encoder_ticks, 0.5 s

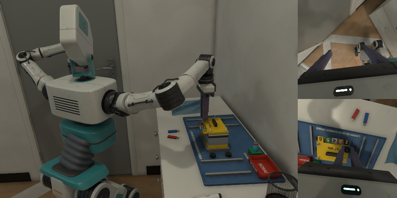R joints 44 118 -32 104 -67 100 -126, 261 -546 118, 0 0 -100, 83 56 0, 23. L joints -12 117 39 114 -55 100 -141, 334 338 157, 0 0 -100, 0 -100 0, 128. Torso joints 203. Base. Camera -716 -867 610, 79 50 -37, 52 -85 -6
2549,3390,1688,3227,1290,3186,620,23,1912,3381,2491,3346,1422,3184,449,128,203,0,0,2048

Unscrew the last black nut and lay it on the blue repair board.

2590,3355,1689,3223,1263,3230,230,17,1912,3381,2491,3346,1422,3184,449,128,203,0,0,2048
